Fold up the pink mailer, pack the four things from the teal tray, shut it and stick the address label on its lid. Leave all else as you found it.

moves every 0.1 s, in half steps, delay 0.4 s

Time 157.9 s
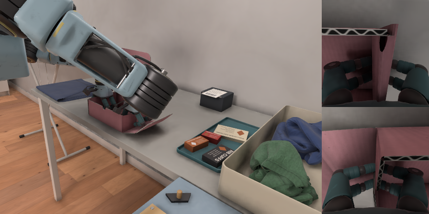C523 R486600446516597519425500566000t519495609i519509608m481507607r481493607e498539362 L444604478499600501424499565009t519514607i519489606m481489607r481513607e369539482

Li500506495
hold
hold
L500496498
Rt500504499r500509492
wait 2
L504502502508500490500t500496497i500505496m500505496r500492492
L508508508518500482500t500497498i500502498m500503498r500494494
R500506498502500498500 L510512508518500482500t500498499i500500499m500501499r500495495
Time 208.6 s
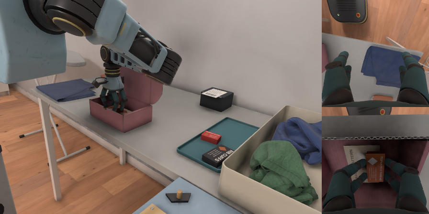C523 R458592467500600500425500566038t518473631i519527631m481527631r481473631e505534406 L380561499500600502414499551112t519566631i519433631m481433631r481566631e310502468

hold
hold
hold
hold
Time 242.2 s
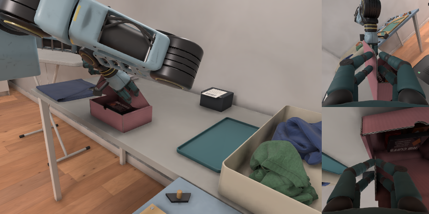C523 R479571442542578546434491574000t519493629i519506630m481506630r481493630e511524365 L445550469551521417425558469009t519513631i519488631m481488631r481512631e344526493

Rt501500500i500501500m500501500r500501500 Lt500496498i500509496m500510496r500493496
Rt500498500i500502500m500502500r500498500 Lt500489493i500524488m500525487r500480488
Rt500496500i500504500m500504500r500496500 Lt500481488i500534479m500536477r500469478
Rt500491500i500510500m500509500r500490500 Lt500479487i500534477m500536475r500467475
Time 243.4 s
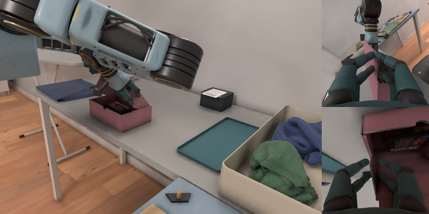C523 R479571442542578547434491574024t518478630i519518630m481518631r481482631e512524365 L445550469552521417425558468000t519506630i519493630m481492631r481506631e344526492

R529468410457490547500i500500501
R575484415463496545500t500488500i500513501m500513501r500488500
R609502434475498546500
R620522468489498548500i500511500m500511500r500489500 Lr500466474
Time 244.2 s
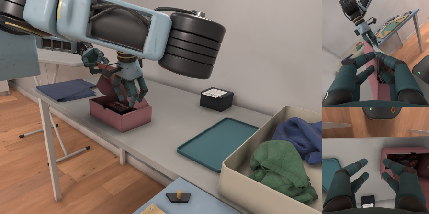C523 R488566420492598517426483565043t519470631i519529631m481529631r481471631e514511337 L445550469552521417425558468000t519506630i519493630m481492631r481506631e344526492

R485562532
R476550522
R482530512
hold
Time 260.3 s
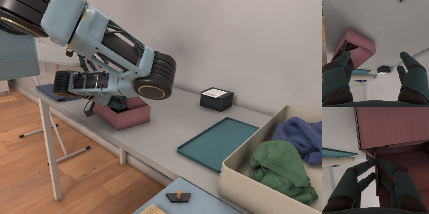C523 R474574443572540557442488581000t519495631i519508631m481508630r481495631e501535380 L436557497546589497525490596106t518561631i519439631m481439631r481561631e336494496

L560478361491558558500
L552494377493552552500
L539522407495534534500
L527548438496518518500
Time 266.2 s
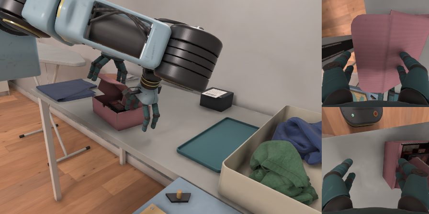C523 R488585431478594526440466573098t519443631i519557631m481557631r481443631e514518343 L454560459477595481574530561106t519561631i519439631m481439631r481562631e395489490

Ri500498501 L486518492510500488500t500500501r500499500
Ri500496501m500497501
Lr500498500
Ri500495501m500496501
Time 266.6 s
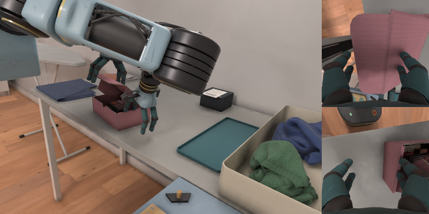C523 R487587432477593528441464572101t519443631i519560630m481560630r481443631e513519343 L453562458482597485575523562107t519562631i519439631m481439631r481562631e394489491

Ri500495502
Ri500494502m500495502
R496512500 L500502502498500502500t500498500
R496516500i500493502m500495502 L508506510492502508500r500497501
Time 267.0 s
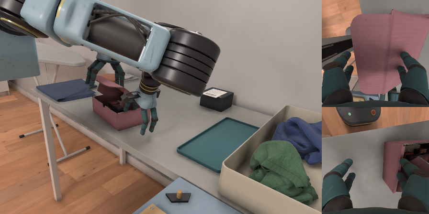C523 R487587432477593529441463572101t519443631i519560630m481559630r481443631e513519343 L453563457485598488576519562107t519562631i519439631m481439631r481562630e392488492

R496520500m500494502 L514510516490502510500
L510514514498502502500
Ri500492502 L504518508508500490500e500498500
R496518500492500494500i500491503m500492503 L500522504514500482500e490490504
Ri500490503 L500524502518500478500e488486504
Ri500489503m500491503 L502526504518500478500t499500501r500499501e488488504
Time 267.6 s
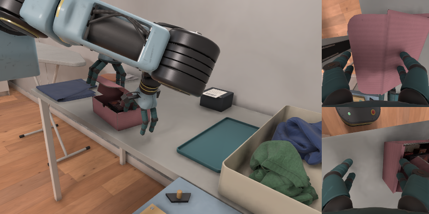C523 R487588432476592530442462572101t519443631i519560630m481560630r481443631e513519343 L454564458482597485576523561106t519561631i519439631m481439631r481561631e394490491

Rm500490503 L504526506518500478500m500501501r500500501
Ri500488504m500489503 L506528508516500480500
Ri500487504 L508528510514500482500i500503501m500503501
Ri500486504m500488503 L514532516r500499500
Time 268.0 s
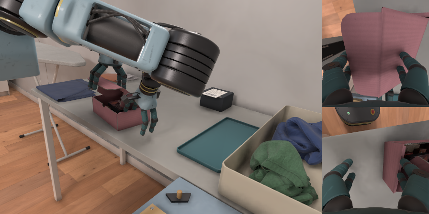C523 R487588432476592530442462572102t519443631i519561630m481561630r481443631e513519342 L455567459492599493577511562107t519561631i519437631m481437630r481560631e393488492

L522532522502500498500t501499500i500506502m500505502r500497501
Ri500485503m500487503 L528526528490500514500t501495501i500511503m500511503r500492502
Ri500485503 L530520528480500524500t501493502i500513504m500512504r500490503
Ri500484503m500487503 Lt500493502i500512503m500511503
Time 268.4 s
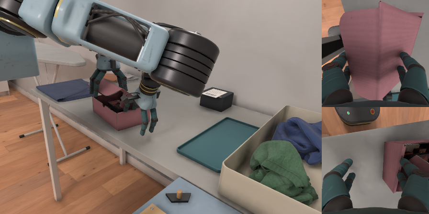C523 R487588432476592530442461572102t519443631i519561630m481560630r481443631e513520343 L456572460503600502578496563110t518562632i519436630m481436630r481562631e392488492

L510514510486500514500i500508502m500508502
Ri500484503m500486503 Lm500505501r500489503
Ri500483503 Lt500495502i500503501m500503501r500491503
Li500502500m500501500r500493502
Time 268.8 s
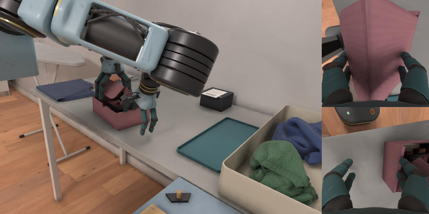C523 R487588432476592531442461572101t519443631i519560631m481559631r481443631e513520343 L460574464498600499578503563107t519563631i519440632m481440632r481563631e396492490

Ri500483503m500486503 Lt500496501
Ri500483503 L500512504492500512500t500494502i500504501m500504501r500490503
L504510508486500518500
Ri500482503m500486503 L506508508482500520500r500489503
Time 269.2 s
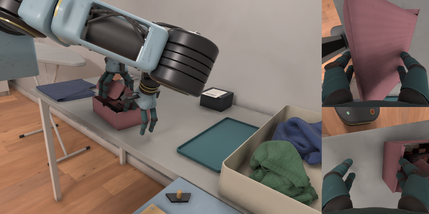C523 R487588432476592531442461572100t519443631i519559631m481559631r481443631e513520343 L461574464496600496578506562104t519562631i519442632m481442632r481562631e396493490

L506508508484500520500t499494502
Rm500485503 L502510504490500512500
Ri500482503 L498512502500500500500t500497500i500508501m500508501
L496516498510500488500t500496501i500510502m500509502r500492502e488484506
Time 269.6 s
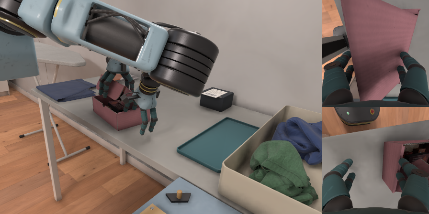C523 R487588432476592531442461572100t519443631i519559631m481558631r481443631e513520343 L462574465491599493577512562102t519560632i519441632m481441632r481560632e398495489

Ri500482503 L492518496518500480500t500495501i500512502m500511502r500491502
L488516492524500474500t500494501i500512502m500512502r500489502
Ri500482503 L482514488526500470500t500494500i500512501m500512501r500488501
R498520498 L484510488520500476500t500496500i500508501m500507501r500491501
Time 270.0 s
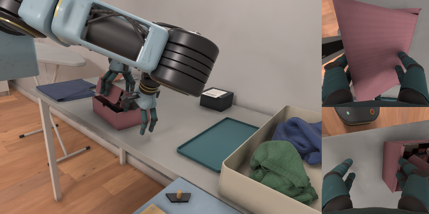C523 R487587432476592531442461572099t519443631i519558631m481558631r481443631e513519343 L462575465491599492577512562097t518557633i519444632m481444632r481556633e398495489

L488506492t500501500i500501500m500500499r500498500
Li500498500
Ri500482503m500485503 Li500499500m500499500
hold
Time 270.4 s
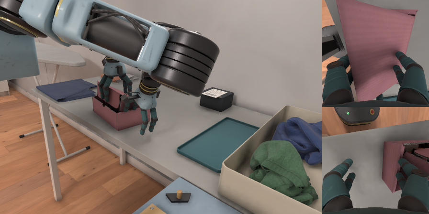C523 R487587432476592531442461571099t519443631i519558631m481558631r481443631e513519343 L461577464507600506577490563083t518551633i519452633m481452634r481551634e394490491

hold
hold
L494504496502500498500
Rm500486504 L488504490502500496500
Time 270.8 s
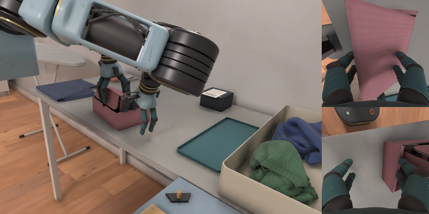C523 R487587432476592531442461571098t519443631i519557631m481557631r481443631e513519343 L460577463509599508577488562089t518554633i519449633m481449633r481553633e394489491

L482508488498500502500
R500518496 L480510486492500510500m500501500
R504504492m500486503 L484514490482500522500i500501500r500495501
R508486486i500482504 L490516494474500530500m500500499
R514464480i500483503 L496516498473500534500t500496500i500503500m500502500r500493501
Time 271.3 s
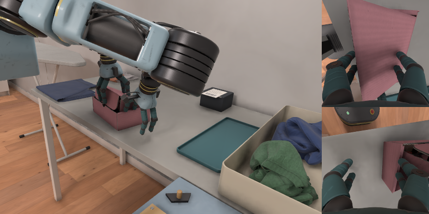C523 R487587432476592531442461571098t519443631i519557631m481557631r481443631e513519343 L459577463510599508577487562090t518555633i519449633m481449633r481554633e393489491

R518442476i500488502m500492501 L498516500474500530500i500503500m500503500r500492501
R523408468i500507499m500506498 L498510498480500522500t500495500i500505500m500505501r500491501
R529388460i500514497m500511497 L496508498t500493500i500507500m500507500r500489501
R533388459i500515497m500511497 L494488498t500491501i500508500m500508500r500486501e506498496
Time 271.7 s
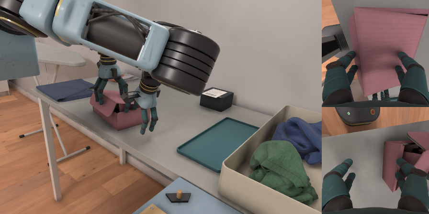C523 R488586431477593529441463572089t519443631i519548633m481550634r481443631e513518341 L457579461499600499578502563091t518556632i519449633m481449633r481556633e395493491

R527406466 L492462504494502504500t500490501i500509500m500509500r500483501e494480502
R516438476 L485444532492500490500t500490500i500510499m500510499r500483500e454472523
L475440560490500474500t500490499i500512498m500512498r500485499e409474541
L467452585487498462500t500488498i500514497m500514497r500485497
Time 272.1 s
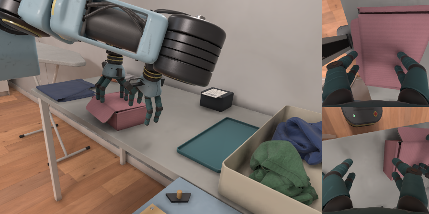C523 R492571425479594527441466573091t519443631i519550633m481552632r481443631e513511334 L457579462489599491577514563083t518554632i519455633m481454633r481555632e396495490

L467462593487498460500t500501499i500493499m500493499r500506499
L477476568492498470500i500488499
R500500500 Li500485499m500488500
Li500493499
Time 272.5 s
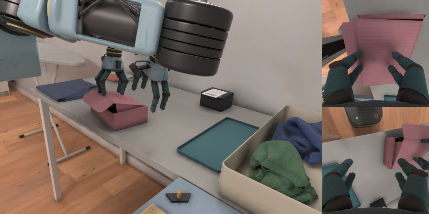C523 R495561421478594527441466573098t519443631i519557631m481557631r481443631e513507331 L455570469500599485578509562055t518538631i519467632m481468632r481533632e384491496

L498498500500500500500i500499500
L498500498
hold
L496500500i500501500
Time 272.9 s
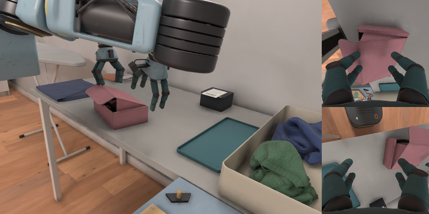C523 R495561422478594526441466573098t519443631i519557631m481557631r481443631e513507331 L452567478513597481578502562070t518543631i519456631m481459631r481541631e372491499

hold
R498498500 L492494514498500492500i500501500
R498498502 L487488534496498484500
L485488538496498482500
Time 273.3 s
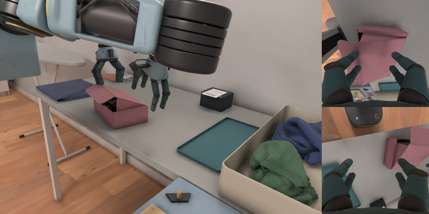C523 R495561422478594527441466573098t519443631i519557631m481557631r481443631e513507331 L452567478512597481578502562070t518543631i519456631m481458631r481542631e372492499

L486492526
hold
hold
L500500500
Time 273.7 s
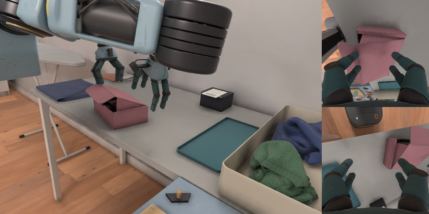C523 R495561422478594527441466573098t519443631i519557631m481557631r481443631e513507331 L451565481517596480578499563070t518543631i519457631m481458631r481542631e367492500

hold
R494506502500502500500 L494496492502502500500t500508500i500492500m500491500r500509500
R482530508500504500500 L480488468514504502500t500519500i500482500m500481500r500519500
R470554516500508500500 L467480443526504504500t500517500
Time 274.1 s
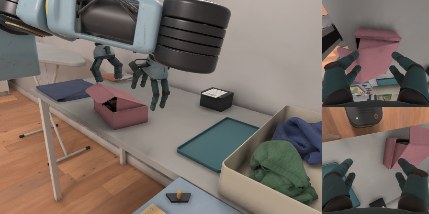C523 R495561422478594527441466573098t519443631i519557631m481557631r481443631e513507331 L450565483521596479578497563070t518543631i519457631m481458631r481542631e365493500

R460574523500510500500 L465480417536506503500i500488500e516452492
R456580525500512500500 L475488404540506503500r500505499
R456578525500512500500 L494504400538506503500
R460572523502510500500 L513522410532506504500
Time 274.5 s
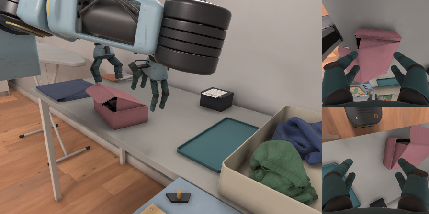C523 R493565424479594527442466574098t519443631i519557631m481557631r481443631e513509333 L448564479520597485579493561098t518558631i519444631m481444632r481556632e364491500

R468558522 L517540432520504502500
R476544524 L513550458510502502500
R480532520 L504556478504500500500
R484526516500500498500 L498550492
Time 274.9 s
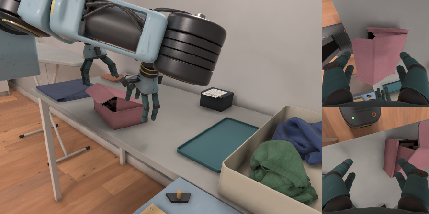C523 R487577427480594528447466578098t519443631i519557631m481557631r481443631e514516339 L446563466518598505581483557107t518561631i519439631m481439631r481561631e374484498

R490528508 L496532496
R494528502 L498516498
R498520500
R498516498
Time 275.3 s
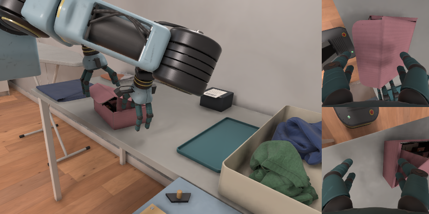C523 R484585431481594529448465578098t519443631i519557631m481557631r481443631e513520343 L448571459517598511581480554107t518561631i519438631m481439631r481561631e383487496

hold
Ri500496501m500496502
Ri500495502
Ri500494502m500495502
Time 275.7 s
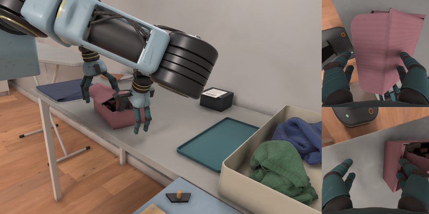C523 R483587432480593530448464578101t519443631i519560630m481560630r481443631e513521343 L448574458517598512581479554107t518561631i519438631m481439631r481561631e384488496

Rm500494502
Ri500493502 L498498504
Ri500492502m500493502
Rm500493502
Ri500491502m500492502 L498500504
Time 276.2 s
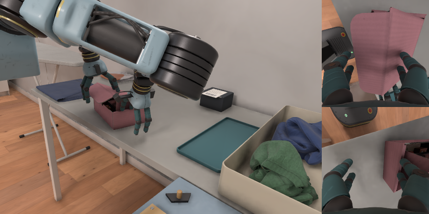C523 R483587432480593531449463577102t519443631i519561630m481560630r481443631e513521343 L448574459517598511581479554107t518561631i519438631m481439631r481561631e384488496

Ri500491503m500492503 L498500502
hold
Ri500491503m500492503
hold
R498516500i500491502m500492502 L504502506
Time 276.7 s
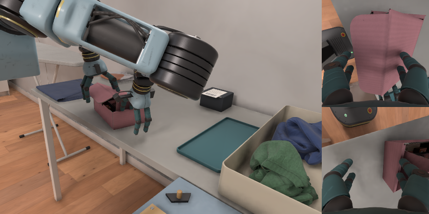C523 R483587432480593531449463577100t519443631i519559630m481559631r481443631e513521343 L448574459517598511581479554107t518561631i519438631m481439631r481561631e383488496

R498518500i500490502m500491502 L510504514498502502500
L514502518496502504500
L516500516
Rm500491502 L514496514496500504500
R498518498i500489503 L516494512498500504500
Rm500490502 L516494512498500504500
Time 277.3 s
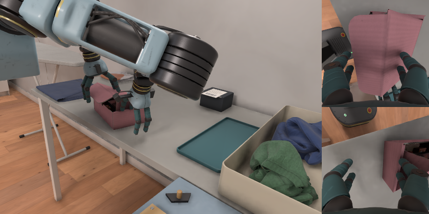C523 R483587432480593532449462577100t519443631i519559631m481558631r481443631e513521343 L449574460517598511582480554107t518561631i519438631m481439631r481561631e384489496

L516496514496500504500
Ri500488503 L516498514496500504500i500501500
L516500514
Ri500487503m500489503 L518506516496500508500m500501500
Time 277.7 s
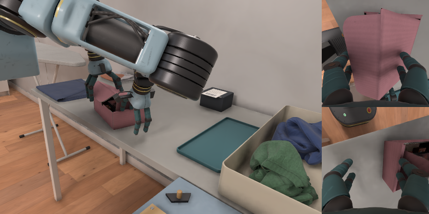C523 R483587432480592532449462577100t519443631i519559631m481559631r481443631e513521342 L452574462514599509582483554107t518561631i519438631m481438631r481561631e385489495

L522514518490500516500i500502500
Ri500486503m500488503 L526514520486500522500m500502500e536516485
L528512520480500528500i500503501e542520481
L522508516484500522500
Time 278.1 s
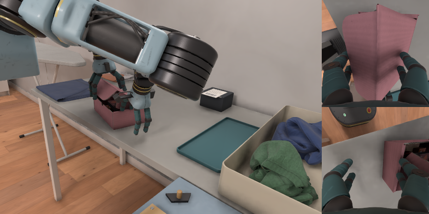C523 R483588432479592532449462577100t519443631i519559631m481559631r481443631e513521342 L454574464512599507583486554108t518561631i519437631m481438631r481561631e387490495

Ri500486503 L512506508488500514500m500503501
Ri500485503m500487503 Lt500497501i500504501m500504501r500497501
Lr500496501
Ri500485503 Lt500496502i500505502m500504502r500495502
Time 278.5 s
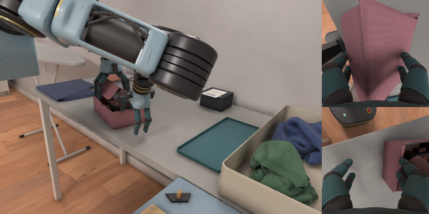C523 R483587432479592532449462577100t519443631i519559631m481559631r481443631e513521342 L459575467499600500583501555111t518563630i519437630m481437630r481564630e393493492

Ri500485503
Lt501495502
Ri500485503m500487502 L498506500498500504500r500494502
Ri500484503 Lt500494501m500503501r500494502
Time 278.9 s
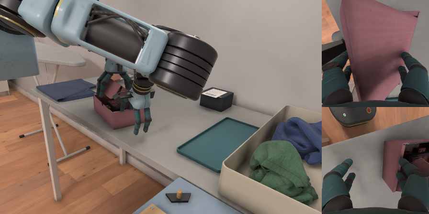C523 R483587432479592533449462577099t519443631i519558631m481558631r481443631e513521342 L460575467496600497583505555110t518564630i519438631m481438630r481564630e394494492

L498506502496500506500t500493502i500508502m500508502r500490503
Rm500487503 L502504506490500514500i500510502m500510502r500488503
L504504508486500522500m500509502r500489503
L504504508484500522500i500506501m500506501
